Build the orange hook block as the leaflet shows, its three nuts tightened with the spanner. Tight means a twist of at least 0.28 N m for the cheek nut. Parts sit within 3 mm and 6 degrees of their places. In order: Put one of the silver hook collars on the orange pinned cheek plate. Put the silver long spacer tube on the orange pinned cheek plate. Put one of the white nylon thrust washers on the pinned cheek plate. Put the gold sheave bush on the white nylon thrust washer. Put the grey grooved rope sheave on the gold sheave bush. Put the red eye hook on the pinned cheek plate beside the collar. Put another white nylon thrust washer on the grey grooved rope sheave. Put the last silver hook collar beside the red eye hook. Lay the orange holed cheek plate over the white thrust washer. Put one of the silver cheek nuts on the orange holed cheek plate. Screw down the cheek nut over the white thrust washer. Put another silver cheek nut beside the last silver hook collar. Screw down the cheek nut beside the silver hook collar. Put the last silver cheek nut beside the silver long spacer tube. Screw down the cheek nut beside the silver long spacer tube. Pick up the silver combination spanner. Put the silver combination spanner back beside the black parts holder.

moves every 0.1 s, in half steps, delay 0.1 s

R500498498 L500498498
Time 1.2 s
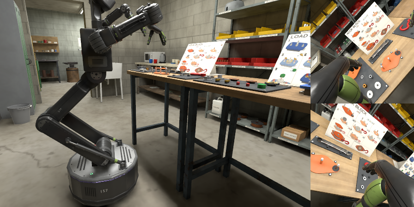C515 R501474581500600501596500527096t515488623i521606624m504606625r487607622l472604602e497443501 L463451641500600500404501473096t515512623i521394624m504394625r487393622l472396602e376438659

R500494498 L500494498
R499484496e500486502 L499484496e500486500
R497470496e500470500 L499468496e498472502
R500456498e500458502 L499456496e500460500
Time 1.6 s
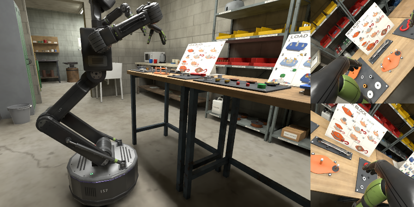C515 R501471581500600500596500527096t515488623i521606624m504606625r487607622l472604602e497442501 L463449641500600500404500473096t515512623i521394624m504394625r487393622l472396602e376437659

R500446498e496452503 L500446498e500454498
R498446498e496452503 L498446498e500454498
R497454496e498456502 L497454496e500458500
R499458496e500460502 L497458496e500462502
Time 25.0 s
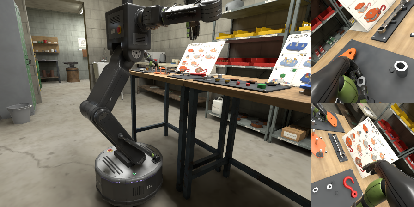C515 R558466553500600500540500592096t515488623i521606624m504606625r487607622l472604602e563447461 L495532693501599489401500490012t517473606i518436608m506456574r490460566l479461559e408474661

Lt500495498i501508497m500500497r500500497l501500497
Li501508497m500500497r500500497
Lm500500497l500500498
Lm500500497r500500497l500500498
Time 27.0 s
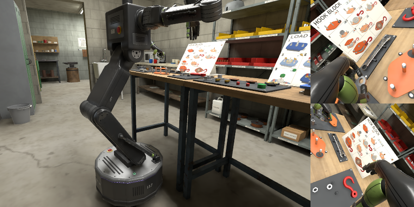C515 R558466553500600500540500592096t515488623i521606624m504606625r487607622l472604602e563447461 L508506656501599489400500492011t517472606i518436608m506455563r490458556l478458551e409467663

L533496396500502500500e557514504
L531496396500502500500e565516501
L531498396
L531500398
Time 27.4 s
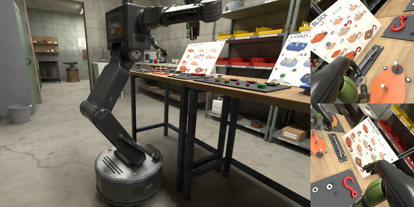C515 R558466553500600500540500592096t515488623i521606624m504606625r487607622l472604602e563447461 L516506634500599489400500493011t517472606i518436608m506455563r490458556l478458551e421471664

L529510409500502498500
L521522426
L510534456
L504534483
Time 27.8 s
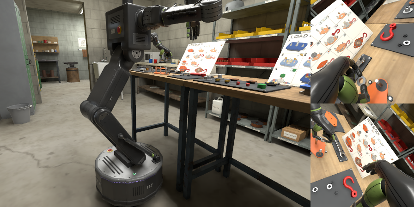C515 R559466553500600500540500592096t515488623i521606624m504606625r487607622l472604602e563447461 L523509615501599489400500494011t518472606i518436608m506455563r490458556l478458551e436477660

L500522498
hold
L496500501
hold
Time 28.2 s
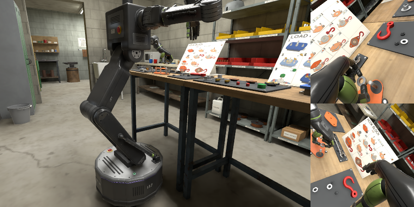C515 R558466553500600500540500592096t515488623i521606624m504606625r487607622l472604602e563447461 L523514613501599488400500494011t518472606i518436608m506455563r490458556l478458551e437481659

hold
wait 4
L498500498
L497504496
L495506493500500502500
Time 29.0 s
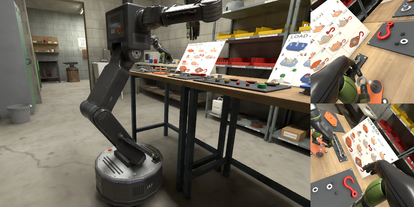C515 R558466553500600500540500592096t515488623i521606624m504606625r487607622l472604602e563447461 L523514613501599488400500494011t518472606i518436608m506455563r490458556l478458551e436481659

L495506493
L497506492
L497508492502500500500
L495508493
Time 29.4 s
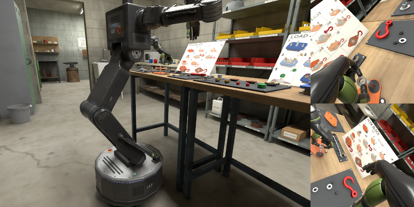C515 R558466553500600500540500592096t515488623i521606624m504606625r487607622l472604602e563447461 L523516611500599489400499494011t518472606i518436608m506455563r490458556l478458551e437482658

L495508493502500502500
L497508492
L499506496
L500508498
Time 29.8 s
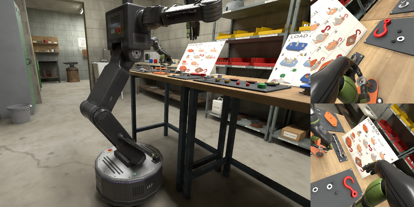C515 R558466553500600500540500592096t515488623i521606624m504606625r487607622l472604602e563447461 L523518610499600490400499494011t518472606i518436608m506455563r490458556l478458551e438483658

L500508502
L498508502
L498508502
L498510500
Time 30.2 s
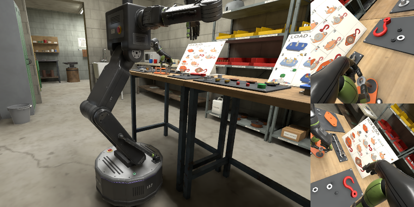C515 R558466553500600500540500592096t515488623i521606624m504606625r487607622l472604602e563447461 L523520610499600490400499494011t518472606i518436608m506455563r490458556l478458551e438484657

L498510500t498495498r500499500
L498510500
L498510500
L496510501
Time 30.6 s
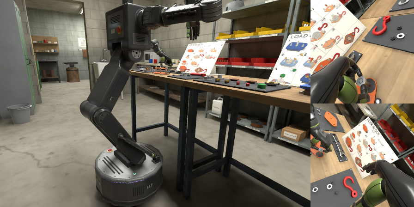C515 R558466553500600500540500592096t515488623i521606624m504606625r487607622l472604602e563447461 L523522610499600490400498494011t517472607i518436608m506455563r490457556l478458551e437485657

L496510501
L498510502
L498510502
L498498500
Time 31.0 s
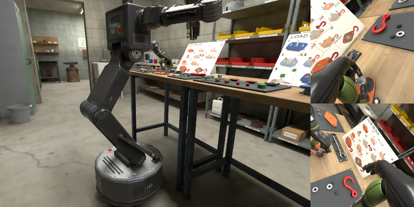C515 R559466553500600500540500592096t515488623i521606624m504606625r487607622l472604602e563447461 L523525610499600490400498494011t516472607i517436608m506455563r490457556l478458551e437486656

hold
hold
hold
hold
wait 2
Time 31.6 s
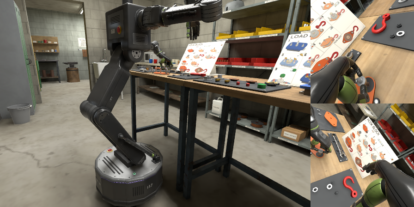C515 R558466553500600500540500592096t515488623i521606624m504606625r487607622l472604602e563447461 L523525610499600490400498494011t516472607i517436608m506455563r490457556l478458551e437486656

L496500501
L496506501
L496510501
L498510500
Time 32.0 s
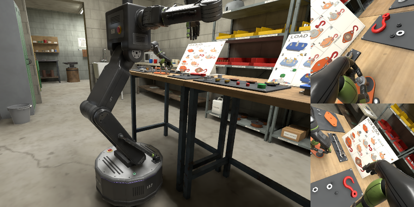C515 R559466553500600500540500592096t515488623i521606624m504606625r487607622l472604602e563447461 L523526610499600490400499494011t516472607i517436608m506455563r490457556l478458551e436487656

L498510502
L498510500t500496497i501507497
L496512501
L498512500
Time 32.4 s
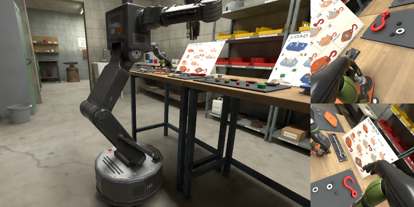C515 R558466553500600500540500592096t515488623i521606624m504606625r487607622l472604602e563447461 L523528610499600490400499494011t516472607i517436608m506455563r490457556l478458551e436488655

L498510500t500498498i501506498
L498510500
L498510500
L498510500
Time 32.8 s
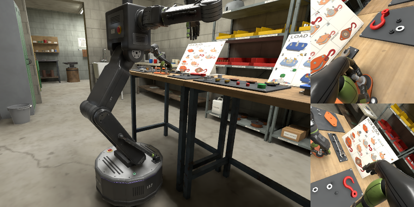C515 R558466553500600500540500592096t515488623i521606624m504606625r487607622l472604602e563447461 L523531610499600490400498494011t517472606i517436608m506455563r490457556l478458551e435489655

L498510500
L498508500
hold
hold
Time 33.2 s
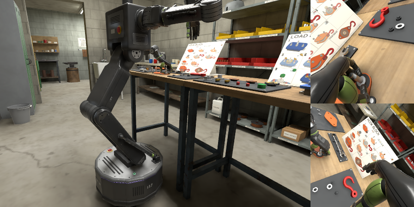C515 R558466553500600500540500592096t515488623i521606624m504606625r487607622l472604602e563447461 L523533610499600490400498494011t517472606i518436608m506455563r490457556l478458551e435490654

hold
Lt500499499i501504499
Lt500499500i500501500
Lt500502500i500498500
Lt499504500i499496500
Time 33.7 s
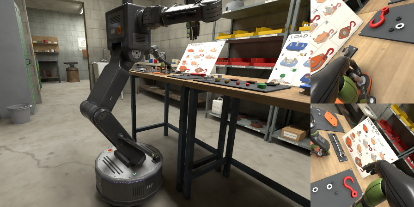C515 R558466553500600500540500592096t515488623i521606624m504606625r487607622l472604602e563447461 L523533610499600490400499494011t517472607i518435609m506455563r490457556l478458551e435490654

Lt499507499i499493499m500500502r500501502l500501501
Lt499506500i499494499m500501506r500503503l500501504
Lt500502500r500503505l500501503
Li500499500m500501510r500501506l501501505
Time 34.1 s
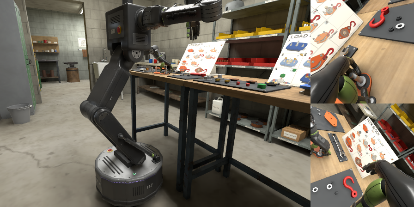C515 R558466553500600500540500592096t515488623i521606624m504606625r487607622l472604602e563447461 L523533610499600490400498494021t516479606i517429608m506456566r490459558l478459553e435490654

L498488498i500501500m500499508r500500505
L496466499m500498508r500501503l500500503
L498444500m500499506r500500502l500500502
L498430500r500500502
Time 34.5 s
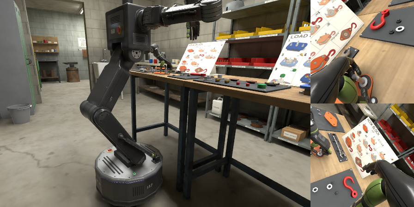C515 R558466553500600500540500592096t515488623i521606624m504606625r487607622l472604602e563447461 L523529610499600490400499494021t516478606i517429608m506455576r490460564l478460557e435489655

L496424501m500501499
L496422501m500501496l501500501
L496426501r500500501
L498440500e520466511
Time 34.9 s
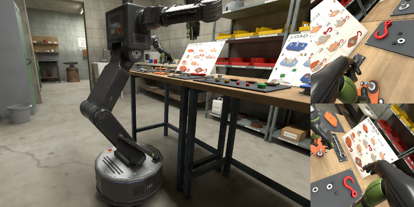C515 R558466553500600500540500592096t515488623i521606624m504606625r487607622l472604602e563447461 L523513610499600490400499494020t516478606i517429608m506456576r490460566l478460559e438483658

L498458500l500501501
L496480501
hold
L498498500
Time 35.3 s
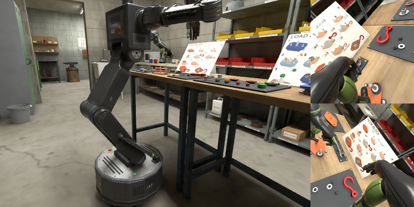C515 R559466553500600500540500592096t515488623i521606624m504606625r487607622l472604602e563447461 L523506610499600490400499494020t516478606i517429608m506457575r490460566l478461560e441478659

hold
L498498500t501500501i500499502
Lt501504508i500493510m499499509
Lt501515516i501480516m498489531
Lt501527516i503471514m499460547
Lt501529509i505474506m500447540
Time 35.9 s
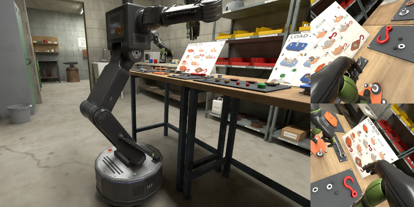C515 R558466553500600500540500592096t515488623i521606624m504606625r487607622l472604602e563447461 L523506610499599490400499494038t518486619i517415622m505453596r490460566l478461560e441478659

Lt498520501i506486500m502450519
Lm502471503
Lt497503499m501487499
hold
